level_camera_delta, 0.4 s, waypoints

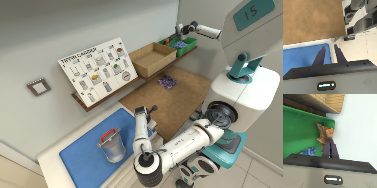R 240 475 1264, -59 55 60, -39 -84 39, 3. L 29 784 483, 22 95 22, 71 0 -71, 39. Base. Camera 900, -3 69 73, 100 5 0

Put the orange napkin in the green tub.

R534531466482500482501 L500500500
